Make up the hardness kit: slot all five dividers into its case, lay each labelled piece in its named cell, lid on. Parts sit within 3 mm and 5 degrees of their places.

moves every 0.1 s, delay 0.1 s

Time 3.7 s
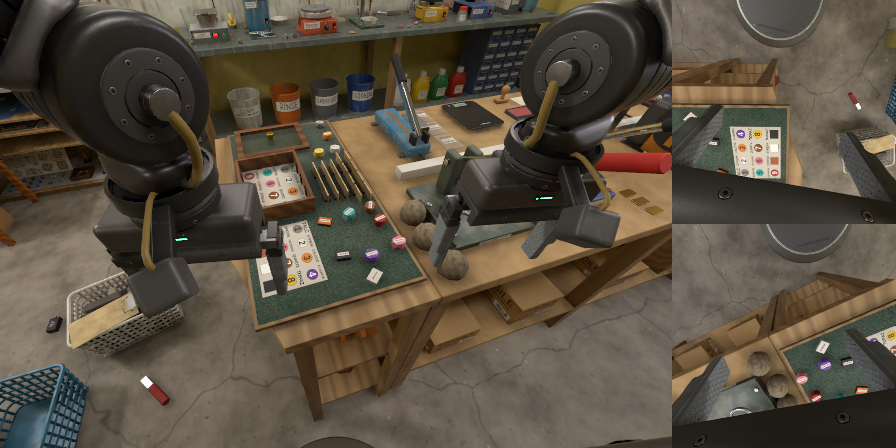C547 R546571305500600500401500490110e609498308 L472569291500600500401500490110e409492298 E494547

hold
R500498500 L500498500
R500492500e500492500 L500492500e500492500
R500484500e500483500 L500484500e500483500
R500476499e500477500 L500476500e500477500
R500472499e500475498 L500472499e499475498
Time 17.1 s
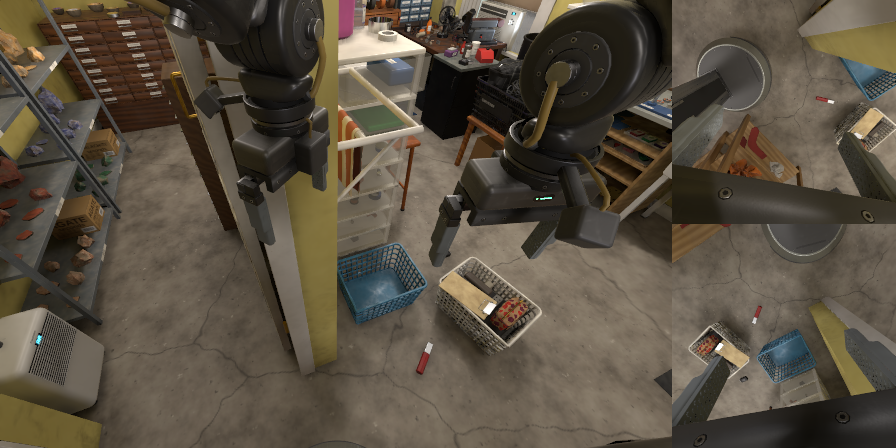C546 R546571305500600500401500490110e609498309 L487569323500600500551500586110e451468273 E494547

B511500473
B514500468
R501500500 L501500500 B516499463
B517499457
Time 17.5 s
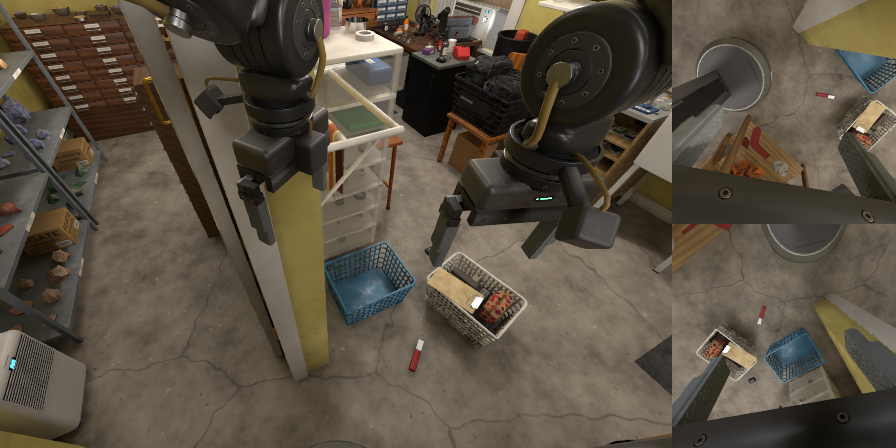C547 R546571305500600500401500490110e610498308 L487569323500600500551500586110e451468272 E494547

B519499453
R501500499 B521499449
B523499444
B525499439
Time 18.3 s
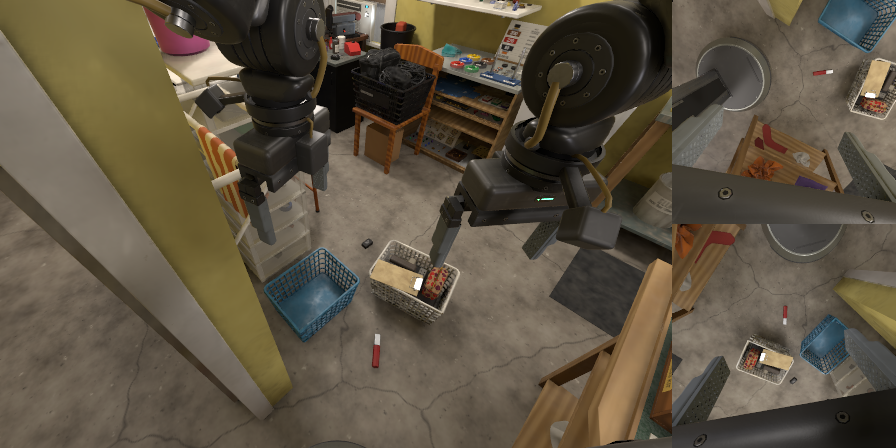C547 R547571305500600500401500490110e610498308 L488569323500600500551500586110e451468272 E494547

B533498422
B533497420
B534497417
L502500500500501500500 B534497416
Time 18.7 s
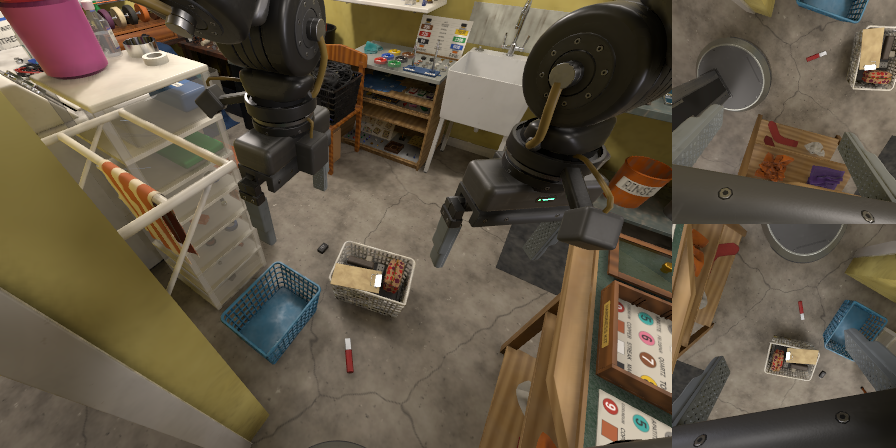C547 R547571305500600500401500490110e610498308 L488569323500600500551500586110e451468273 E494547

B536497414
B536497414
B536497414
B536497412
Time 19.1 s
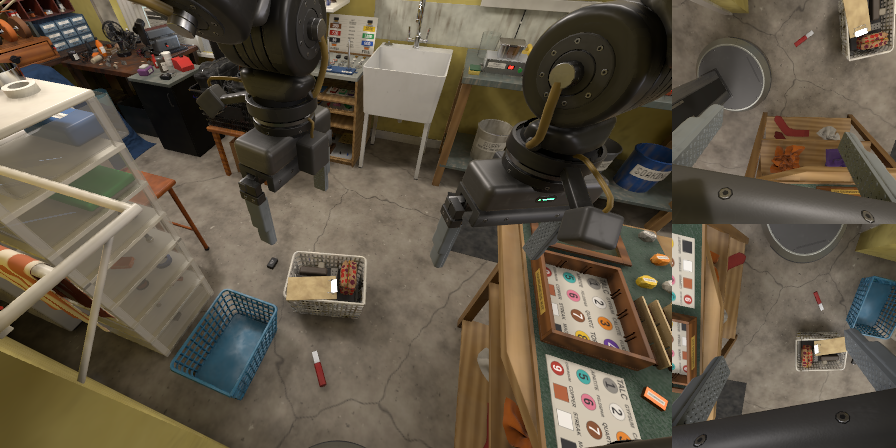C547 R547571305500600500401500490110e610498308 L488569323500600500552500586110e451468273 E494547

B536496412
B536496412
B536497415
B536497417
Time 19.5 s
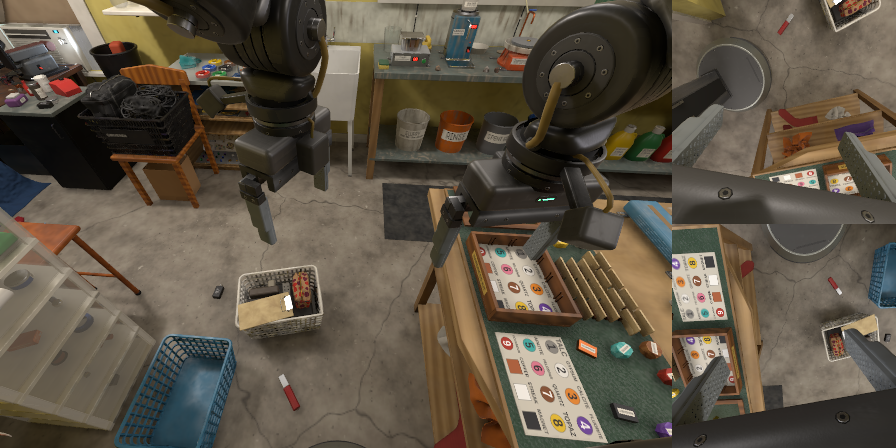C547 R547571305500600500401500490110e610498308 L488569323500600500552500586110e451468273 E494547

B534497418
B533497419
B532497421
B531497424
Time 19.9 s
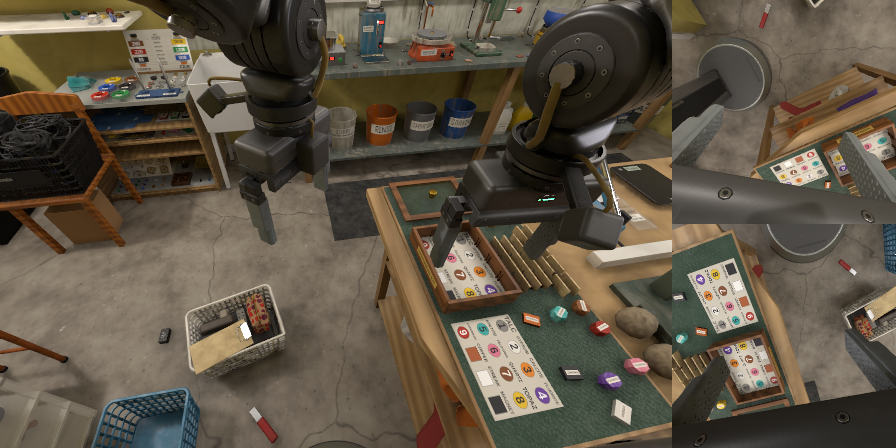C547 R547571305500600500401500490110e610498307 L488569323500600500552500586110e451468272 E494547

B530497429
B529497433
B527497435
L499500499 B525497440
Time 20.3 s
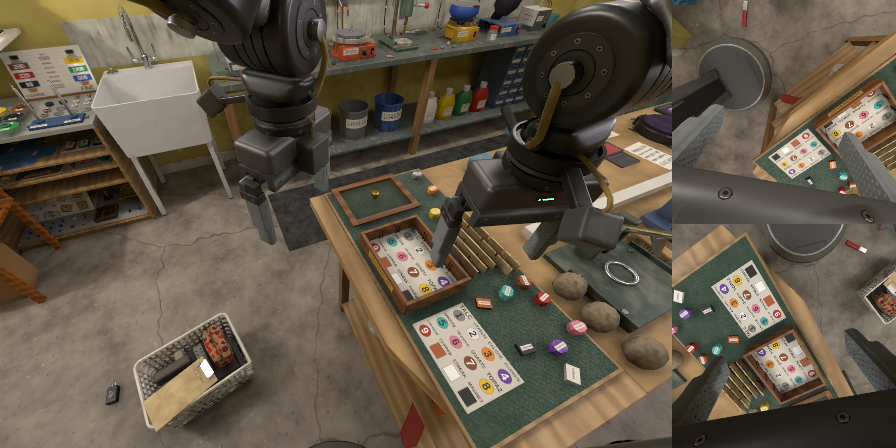C547 R547571305500600500401500490110e610498308 L488569323500600500552500586110e451468273 E494547

L499499498 B523498445
R500499499 B522498449
B520498454
B518498458
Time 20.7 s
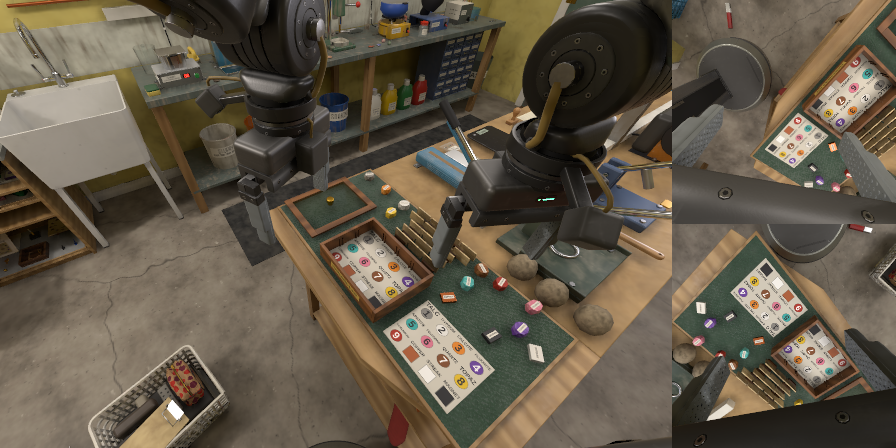C547 R547571305499600500401500490110e610498308 L488569323500600500552500586110e451468272 E494547

B515498464
L499500500500499500500 B513498470
B511499474
B509499479
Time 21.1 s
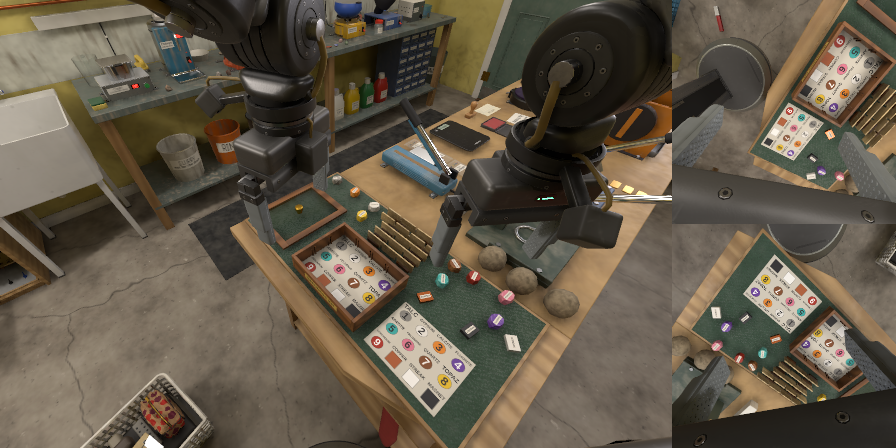C547 R547571305500600500401500490110e610498308 L488569323500600500551500586110e451468272 E494547

R499500499 B506499484
R498500500 L499500499 B504499488
hold
B501499493
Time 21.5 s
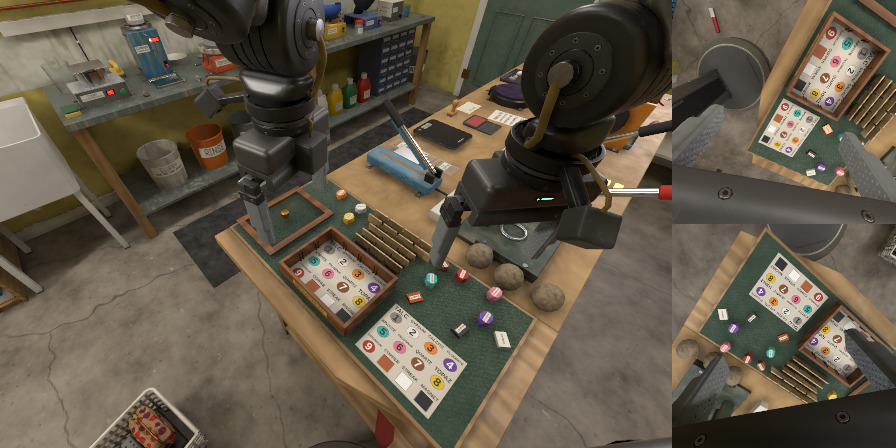C547 R546571305500600500401500490110e609498308 L487569323500600500551500586110e450468272 E494547

B500499485
B501499473
R502500499 B501499463
L503500500 B502499454
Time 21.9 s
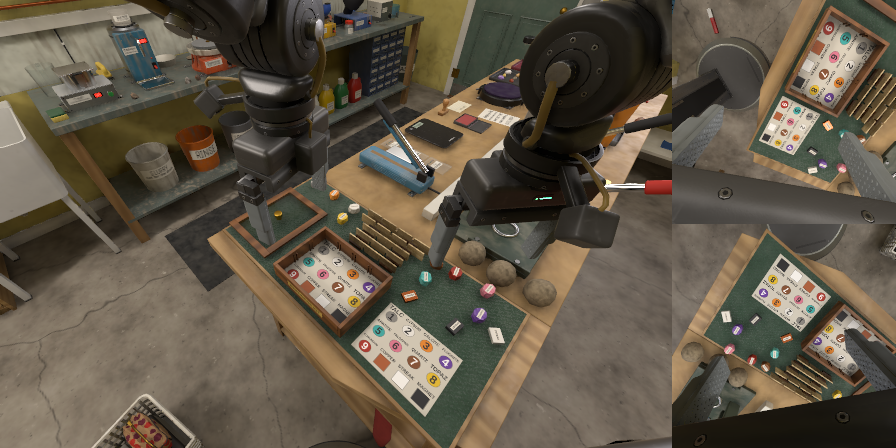C547 R547571305500600500401500490110e610498308 L488569323500600500551500586110e451468273 E494547

B502499446
B502499437
B502499431
R501499499 L501499499 B503498425
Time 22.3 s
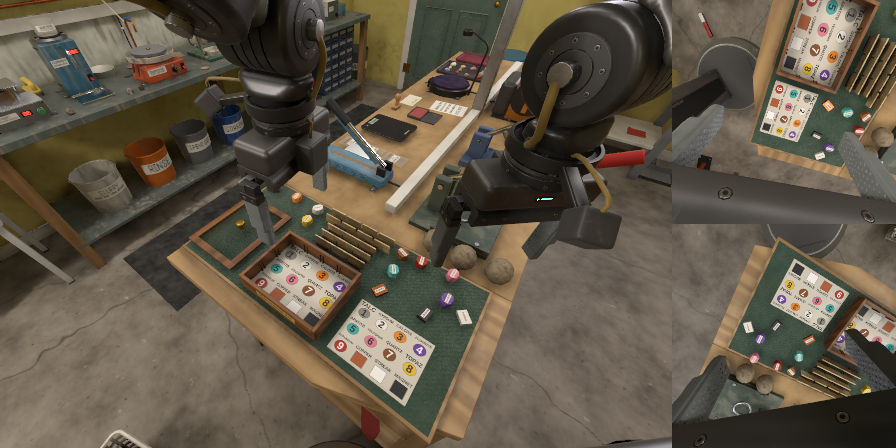C547 R547571305500600500401500490110e609498308 L488569323500600500551500586110e451468272 E494547

B503498421
B502498421
B502498420
B502498420
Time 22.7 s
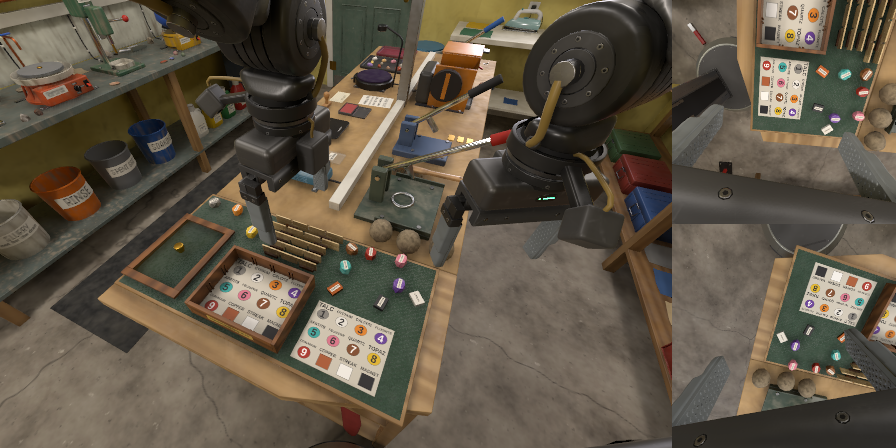C547 R547571305500600500401500490110e610498308 L488569323500600500551500586110e451468272 E494547

L499500499 B502498422
R499500499 B501498426
B501498430
B501498439
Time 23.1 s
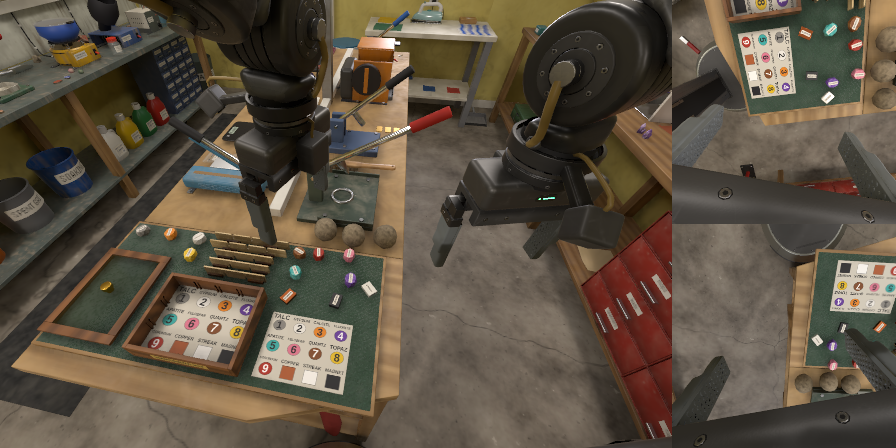C547 R547571305500600500401500490110e610498308 L488569323500600500551500586110e451468273 E494547

B500498447
B500498456
B500498465
L498499499 B500498475
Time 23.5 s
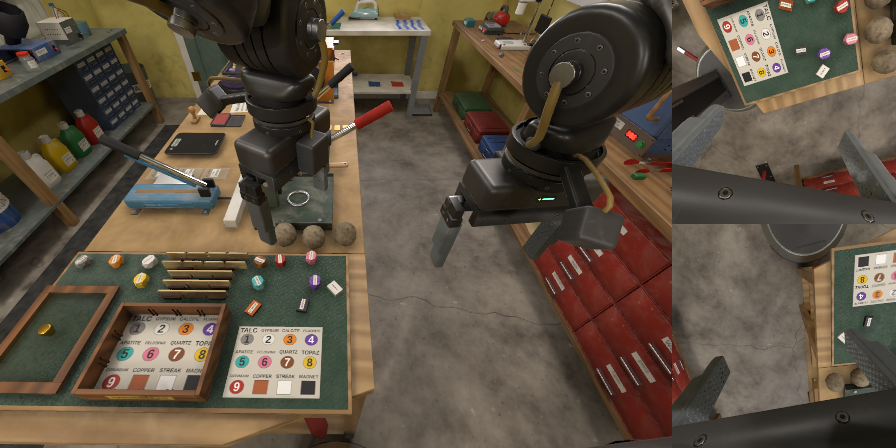C547 R547571305499600500401499490110e609498308 L488569323500600500551500586110e450468273 E494547

R498500501 L498500500 B499498487
L497500500
hold
hold
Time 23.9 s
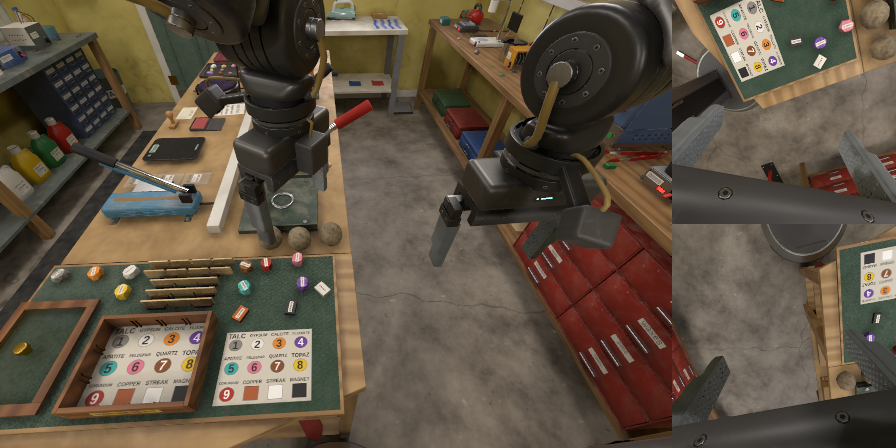C547 R546571305499600500401499490110e609498308 L487569323500600500551500586110e450468273 E494547

hold
hold
B500500500
E510502
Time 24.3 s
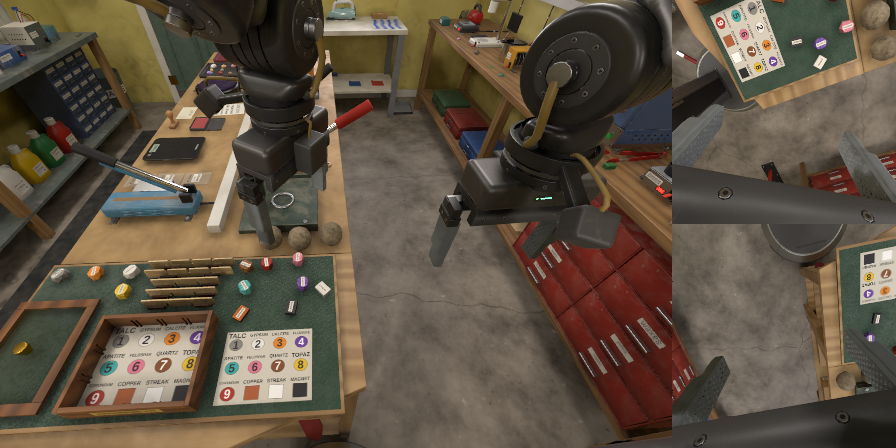C547 R546571305500600500401500490110e609498308 L487569323500600500551500586110e450468273 E494547

E534506
E568512
E601517
E624521
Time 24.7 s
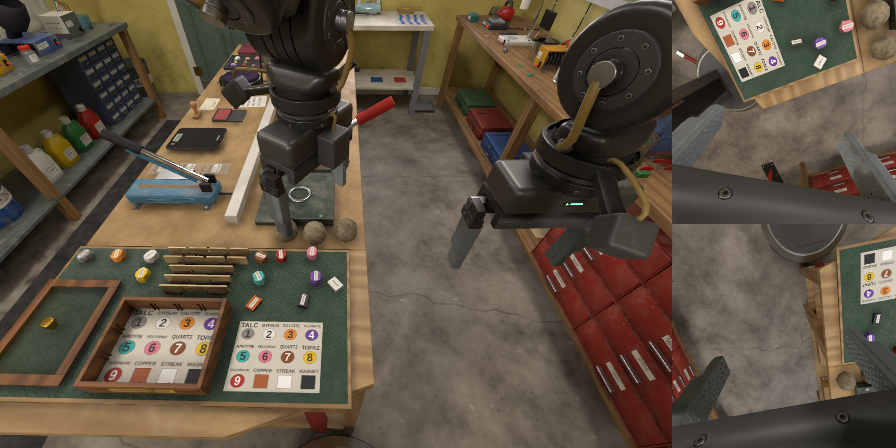C548 R554571300500600500400500501110e617498296 L498569324500600500560500580110e455468278 E501548

E630523
E620521
E592516
E556510
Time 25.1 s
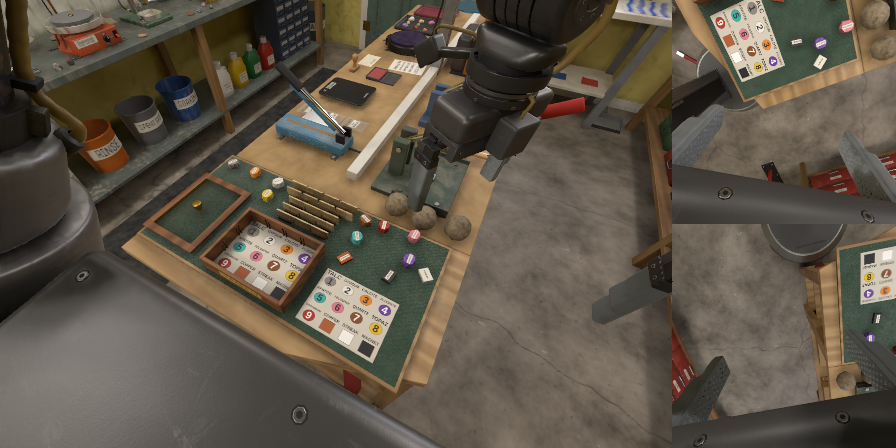C553 R582569266500600501414500551110e634496231 L545567315500600500592500539110e485466297 E531553

hold
hold
hold
hold
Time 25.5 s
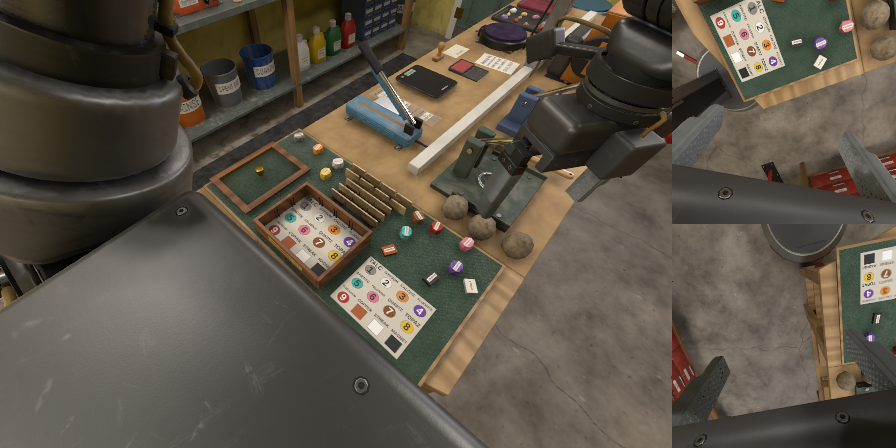C555 R586568250500600501425500567110e631496206 L559567306500600500598500521110e498465299 E542555

hold
hold
L497509512500499500495e501504516
L493518525500497500486e502510534
L490529539500495500500e501519553
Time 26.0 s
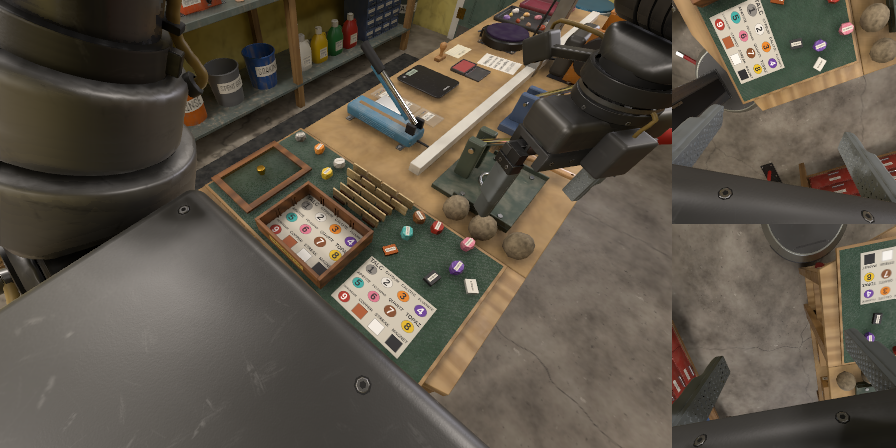C555 R586568250500600501426500567110e631496206 L559569309500600500598500521110e498466302 E542555

L487536549500493500477e500527564
L486540554500492500500e498535570
L486539554500491500491e495541568
L486538552501490500500e491547564
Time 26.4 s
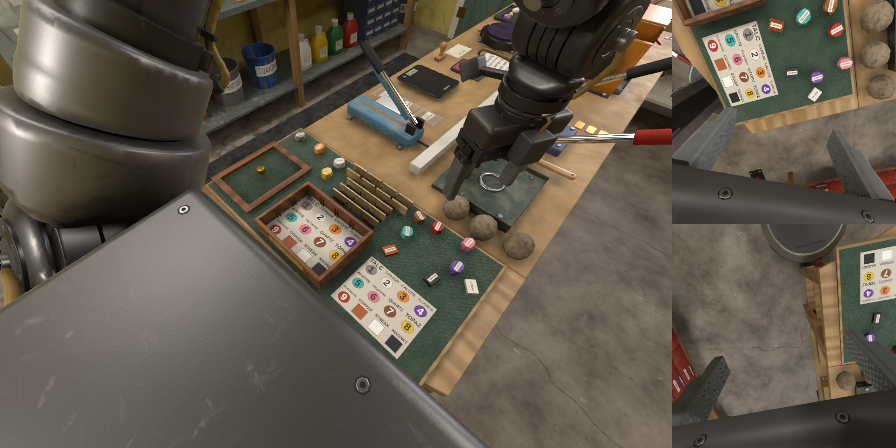C555 R586569250500600501426500567110e631496205 L554584327500600499595500531080e498477326 E542555

L486538551501490500491e488551560
L486539552501489500500e485556557
L487539553501489500491e484557549
L486540554500489500500e483557542
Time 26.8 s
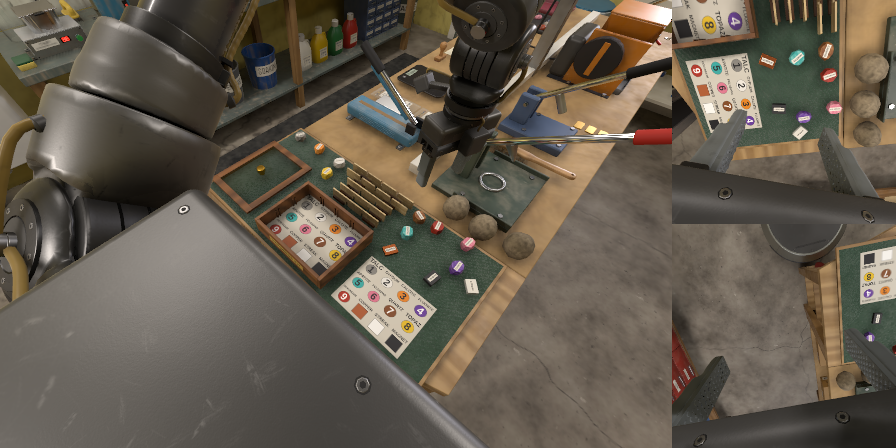C555 R586568250500600501426500567110e631496206 L548599349500600500589500545062e493497351 E542555

L486539553500489500490e485547530
L486539553501489500500e487543523
L487538552501489500491e492539517
L488537551501490499500e492540515
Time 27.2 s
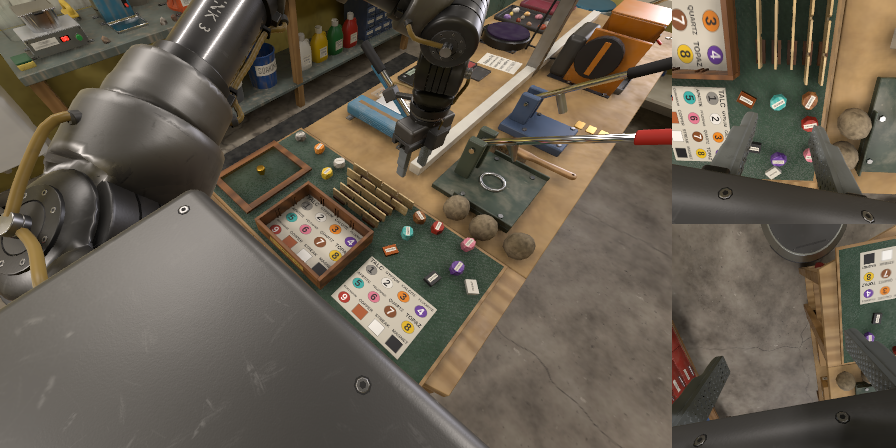C555 R586568250500600501426500567110e631496205 L542616371499600499582501558043e487518365 E542555

L488538553501491499492e495540512
L487539554501492500500e500539508
L488537551501492500495e503538505
L491530542501494499500e506530502
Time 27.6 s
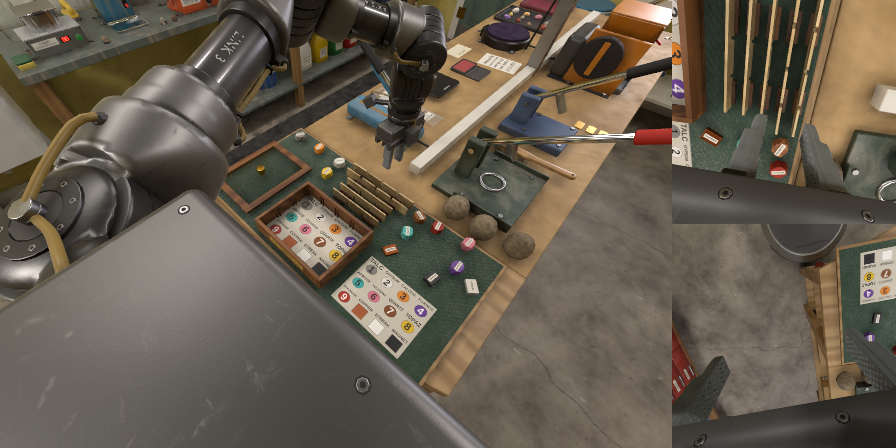C555 R587568250500600501426500567110e631496205 L536631392499600499574501568028e485534370 E542555

L494522531501496499500e507521500
L499510517
hold
hold
